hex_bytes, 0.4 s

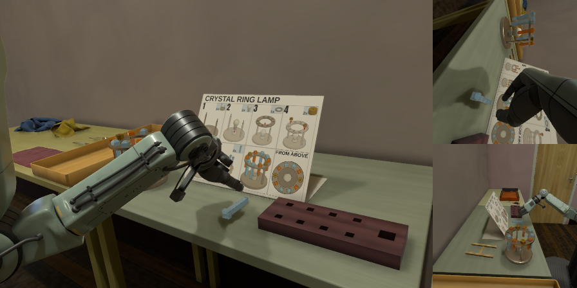R 9 314 697, 63 70 34, -48 0 88, 13, tips 20 33 149, 21 78 150, 8 53 89, -13 49 79. Base. Camera 397, -3 29 96, 100 9 0

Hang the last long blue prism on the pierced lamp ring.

8CA7B57495767575AAE17800800800800800800800800800800800800800800800
